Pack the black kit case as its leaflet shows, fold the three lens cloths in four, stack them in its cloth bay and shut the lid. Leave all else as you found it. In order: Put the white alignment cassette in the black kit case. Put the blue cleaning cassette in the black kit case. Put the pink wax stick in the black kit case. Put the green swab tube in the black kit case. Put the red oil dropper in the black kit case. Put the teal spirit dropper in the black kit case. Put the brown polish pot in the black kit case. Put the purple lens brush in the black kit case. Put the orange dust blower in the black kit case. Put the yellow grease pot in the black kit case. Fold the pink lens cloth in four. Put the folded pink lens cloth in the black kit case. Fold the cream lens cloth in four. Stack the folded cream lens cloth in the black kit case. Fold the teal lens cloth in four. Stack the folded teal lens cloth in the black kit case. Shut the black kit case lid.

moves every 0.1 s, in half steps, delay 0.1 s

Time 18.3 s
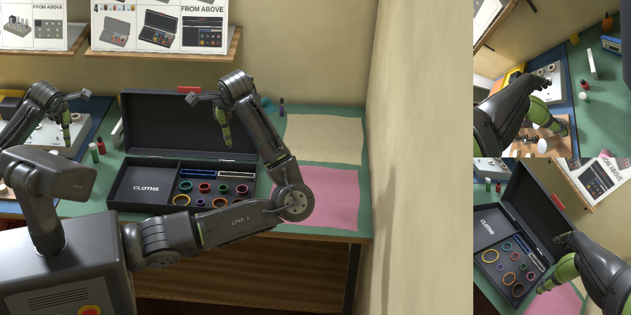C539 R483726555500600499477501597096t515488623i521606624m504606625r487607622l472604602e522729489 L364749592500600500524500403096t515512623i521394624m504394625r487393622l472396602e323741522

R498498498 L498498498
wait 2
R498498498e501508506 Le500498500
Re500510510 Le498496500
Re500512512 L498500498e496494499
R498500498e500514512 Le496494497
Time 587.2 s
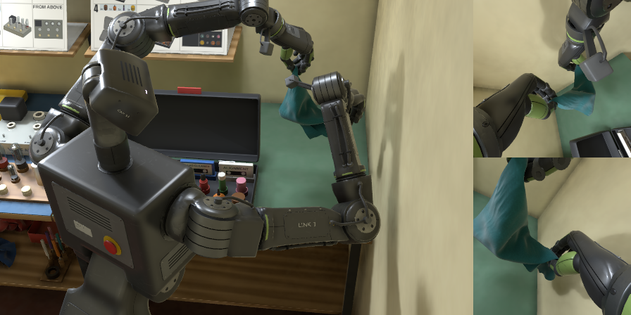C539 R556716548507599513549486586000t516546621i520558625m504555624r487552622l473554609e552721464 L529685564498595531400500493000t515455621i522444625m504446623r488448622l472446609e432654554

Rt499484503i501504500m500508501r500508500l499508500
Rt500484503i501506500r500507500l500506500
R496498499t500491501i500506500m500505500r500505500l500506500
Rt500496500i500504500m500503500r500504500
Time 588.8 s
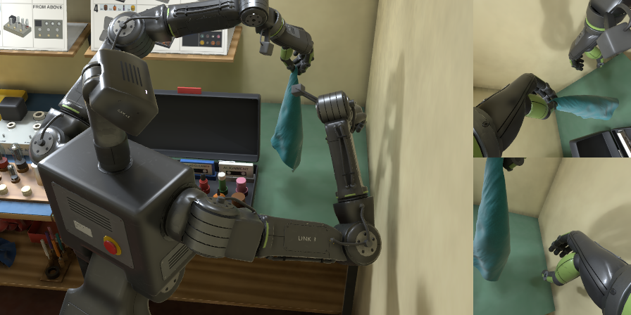C539 R554721541491596525561486578045t515517624i521577625m504577625r487577622l472579610e552728455 L529685564498595531400500493000t515455621i522444625m504446623r488448622l472446609e432654554

R480522487517512519500
R478524486515510519500
R478526488515510519500
R478524488515512519500
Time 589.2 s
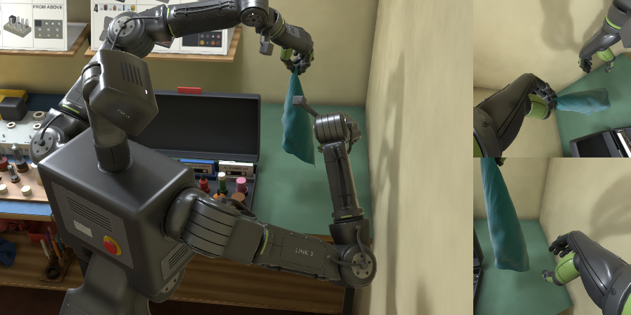C539 R549727539480591538569486571045t515517624i521577625m504577625r487577622l472579610e549736448 L529685564498595531400500493000t515455621i522444625m504446623r488448622l472446609e432654554

R478524488515512521500
R478524488517510519500
R478526488517510519500e472536461
R478526488515510519500
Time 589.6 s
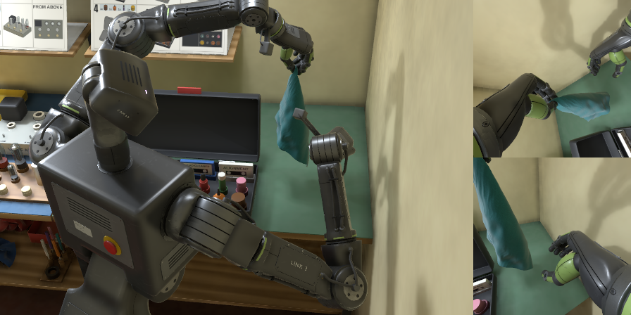C539 R545732537472582550577488563045t515517624i521577625m504577625r487577622l472579610e544745440 L529685564498595531400500493000t515455621i522444625m504446623r488448622l472446609e432654554

R478524488515510519500
R477524490515510519500
R477526490517512519500
R478526488517512521500
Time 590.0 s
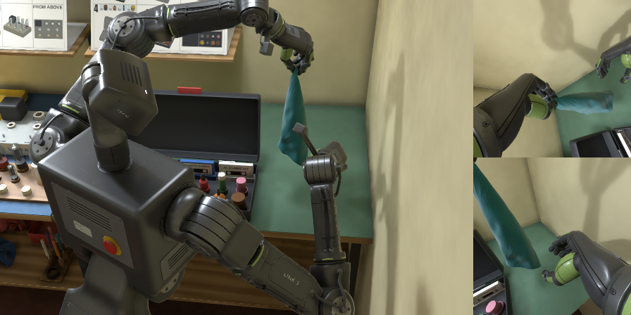C539 R540737535465570562583492555045t515517624i521577625m504577625r487577622l472579610e537753433 L529685564498595531400500493000t515455621i522444625m504446623r488448622l472446609e432654554

R478526488515510519500
R480522489514510516500
R481518491512508514500
R487514494509506509500
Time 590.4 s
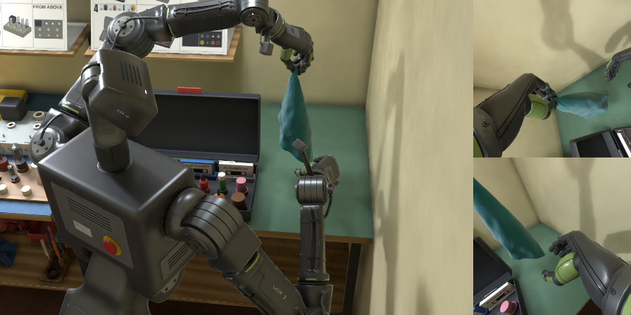C539 R536742533462558572588498548045t515517624i521577625m504577625r487577622l472579610e526761427 L529685564498595531400500493000t515455621i522444625m504446623r488448622l472446609e432654554

R490508496505504507500
hold
hold
hold
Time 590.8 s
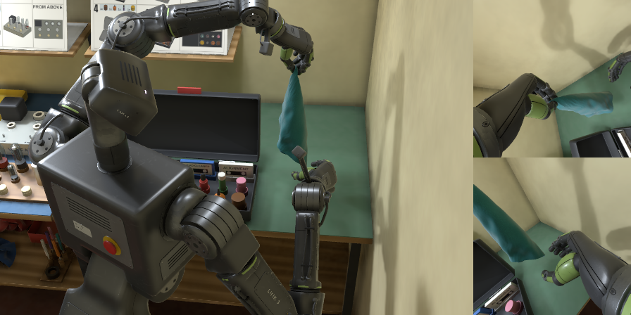C539 R535744533461553575589500546045t515517624i521577625m504577625r487577622l472579610e521765425 L529685564498595531400500493000t515455621i522444625m504446623r488448622l472446609e432654554

hold
hold
hold
hold
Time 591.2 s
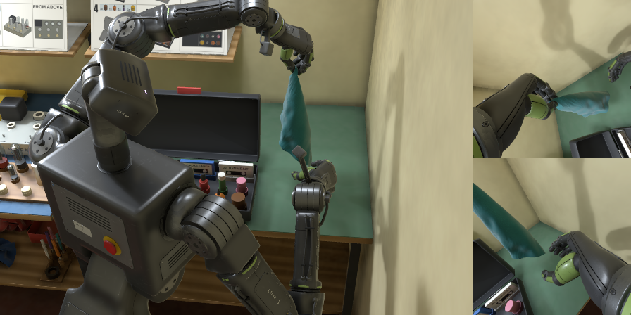C539 R535744533461554575589501546045t515517624i521577625m504577625r487577622l472579610e521764425 L529685564498595531400500493000t515455621i522444625m504446623r488448622l472446609e432654554

hold
hold
hold
hold
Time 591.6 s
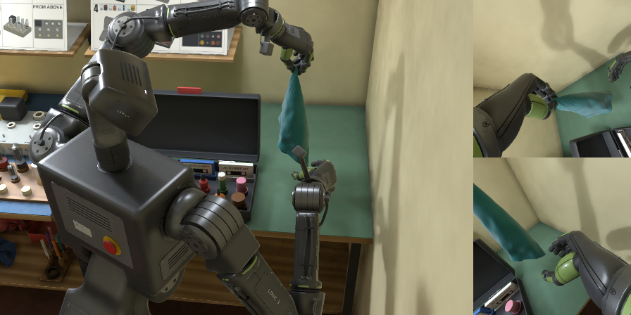C539 R535744533461554575589500546045t515517624i521577625m504577625r487577622l472579610e521764425 L529685564498595531400500493000t515455621i522444625m504446623r488448622l472446609e432654554

hold
hold
hold
hold
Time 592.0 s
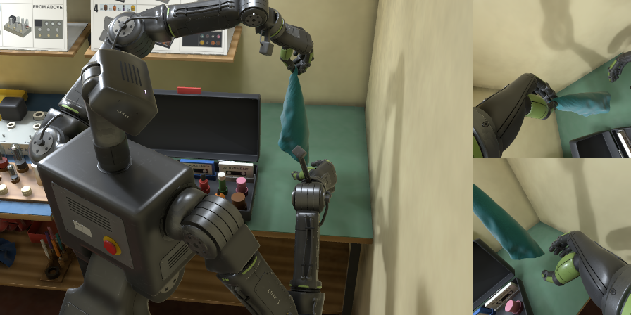C539 R535744533461554575589500546045t515517624i521577625m504577625r487577622l472579610e521764425 L529685564498595531400500493000t515455621i522444625m504446623r488448622l472446609e432654554

hold
hold
hold
hold
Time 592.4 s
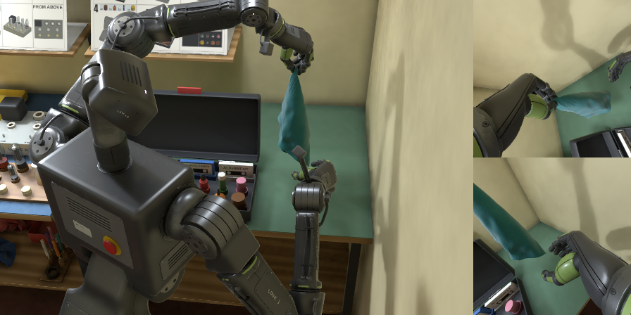C539 R535744533461554575589500546045t515517624i521577625m504577625r487577622l472579610e521764425 L529685564498595531400500493000t515455621i522444625m504446623r488448622l472446609e432654554

hold
hold
hold
hold
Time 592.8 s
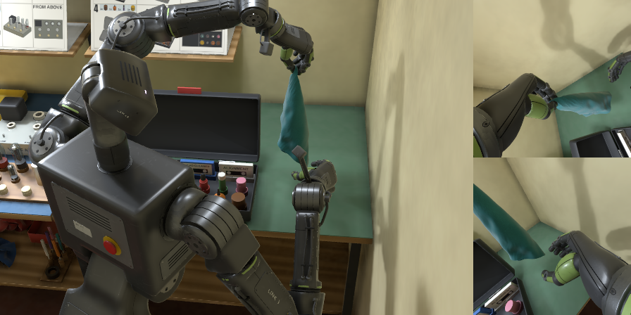C539 R535744533461554575589500546045t515517624i521577625m504577625r487577622l472579610e521764425 L529685564498595531400500493000t515455621i522444625m504446623r488448622l472446609e432654554

hold
hold
hold
hold
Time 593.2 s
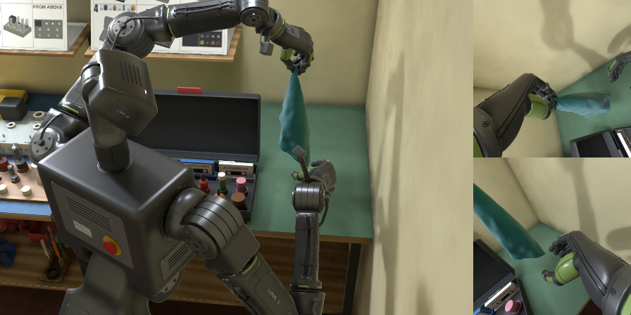C539 R535744533461554575589500546045t515517624i521577625m504577625r487577622l472579610e521764425 L529685564498595531400500493000t515455621i522444625m504446623r488448622l472446609e432654554

hold
hold
hold
hold
hold
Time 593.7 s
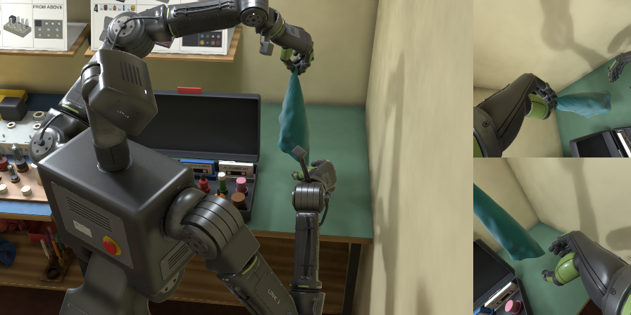C539 R535744533461554575589500546045t515517624i521577625m504577625r487577622l472579610e521764425 L529685564498595531400500493000t515455621i522444625m504446623r488448622l472446609e432654554

hold
hold
L496498499502500500500
L498500500508500501500
L498500498514498502500
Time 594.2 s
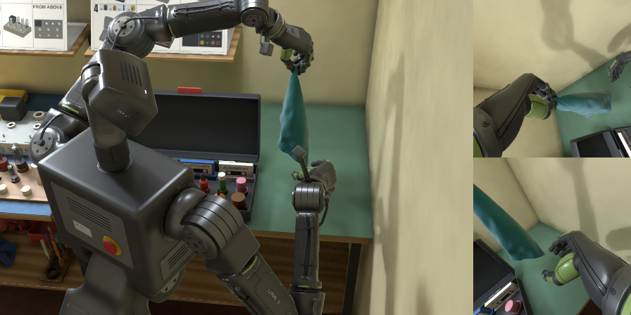C539 R535744533461554575589500546045t515517624i521577625m504577625r487577622l472579610e521764425 L529685564497595532400500493000t515455621i522444625m504446623r488448622l472446609e432654554

L499502496520498501500
L498502498526498502500e508496489
L500504498530498505500e514504490
L501506496530498505500e518506491
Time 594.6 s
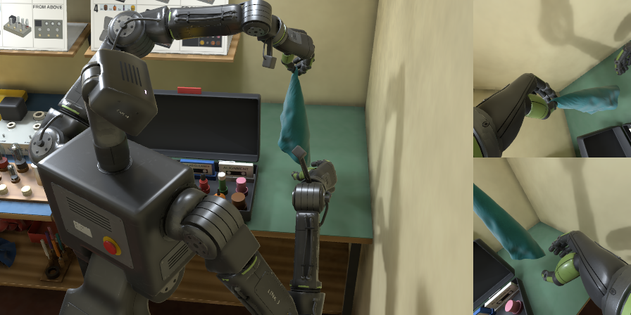C539 R535744533461554575589500546045t515517624i521577625m504577625r487577622l472579610e521765425 L529686565495588547400499491000t515455621i522444625m504446623r488448622l472446609e433653552

L500506498530496503500e518506491
L500504498530496503500e518510491
L500504498530498505500e520512491
L500506498530498505500e521514493
